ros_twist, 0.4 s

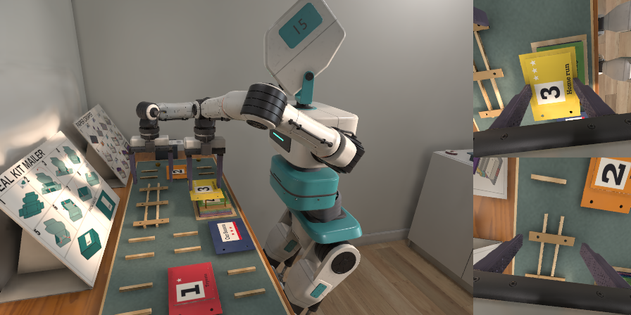R 593 -103 60, 0 0 -100, -100 -3 0, 118. L 414 38 91, 1 1 -100, -100 -3 -1, 84. Base. Camera 503 885 505, -21 -91 -35, -98 21 3

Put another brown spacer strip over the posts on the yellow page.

right_twist: {linear: {x: 0.000, y: 0.000, z: 0.000}, angular: {x: 0.00, y: 0.00, z: 0.00}}
right_gripper: {position: 0.118}
left_twist: {linear: {x: -0.058, y: -0.056, z: -0.002}, angular: {x: 0.00, y: 0.00, z: 0.00}}
left_gripper: {position: 0.078}
cmd_vel: {linear: {x: 0.000, y: 0.000}, angular: {z: 0.000}}
